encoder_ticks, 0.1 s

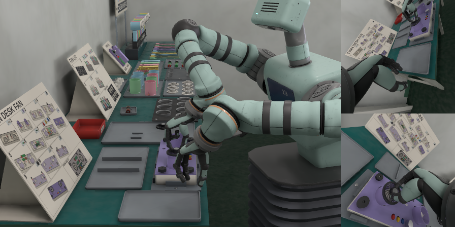R joints 129 31 -101 111 -133 102 -79, 474 9 100, 1 0 -100, 90 -43 1, 9, tips 12 24 104, 13 53 105, 6 38 53. L joints 73 99 -55 108 137 -64 -15, 506 319 138, 0 0 -100, -58 82 0, 31, tips 13 -18 104, 20 -61 106, 5 -62 105. Torso joints 152. Base. Camera 781 1331 618, -21 -93 -29, -98 22 -1
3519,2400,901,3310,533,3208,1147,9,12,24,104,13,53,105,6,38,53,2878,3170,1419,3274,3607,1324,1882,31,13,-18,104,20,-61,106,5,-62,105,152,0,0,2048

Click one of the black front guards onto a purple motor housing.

3519,2399,900,3309,533,3208,1147,0,13,36,101,15,42,102,6,38,53,2878,3169,1418,3273,3607,1324,1882,31,13,-17,104,20,-61,106,6,-62,105,152,0,0,2048
